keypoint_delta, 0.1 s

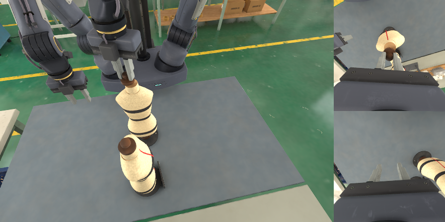R -347 459 388, 0 100 0, 98 0 19, 45. L -121 289 336, 0 100 0, 97 0 -25, 20. Base. Camera 691, -1 81 58, 100 2 0

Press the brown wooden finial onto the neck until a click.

R500500500 L500501504482499505520499495
